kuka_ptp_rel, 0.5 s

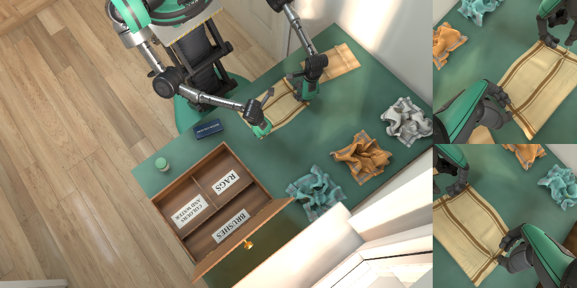R joints 42 4 -38 65 33 -89 20, 483 -20 849, -56 0 -83, 80 26 -54, 12, tips 15 33 124, 24 60 125, 6 60 125, -10 41 66, -21 39 59. L joints 36 24 -30 75 43 -92 8, 476 192 847, -57 1 -82, -79 26 56, 12, tips 15 -33 124, 24 -61 125, 7 -60 125, -10 -40 66, -22 -39 60. Torso joints 345. Base. Camera 946 -360 2203, -34 11 -93, 59 80 -12

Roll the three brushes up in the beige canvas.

R: PTP_REL {A1 -3.14, A2 3.72, A3 0.85, A4 8.09, A5 1.62, A6 1.20, A7 -3.77}
L: PTP_REL {A1 -3.64, A2 1.97, A3 0.93, A4 7.82, A5 -1.31, A6 0.30, A7 4.32}
L: GRIP(12.9)
